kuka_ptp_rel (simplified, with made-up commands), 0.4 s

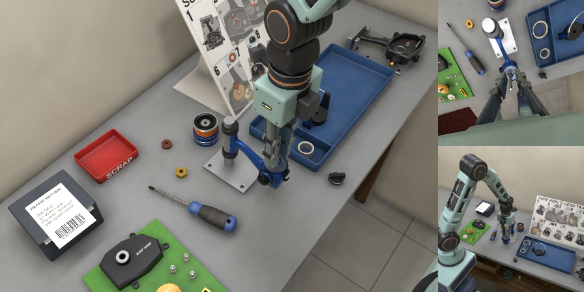R joints 28 26 10 125 -9 30 -11, 398 -123 135, 0 1 -100, 0 -100 -1, 23. Torso joints 440. Base. Camera 138 285 746, 44 -44 -78, -72 -69 -2

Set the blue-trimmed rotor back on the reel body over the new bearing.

PTP_REL {A1 2.30, A2 -8.38, A3 2.02, A4 -2.65, A5 3.22, A6 10.91, A7 -4.09}
GRIP(89.4)
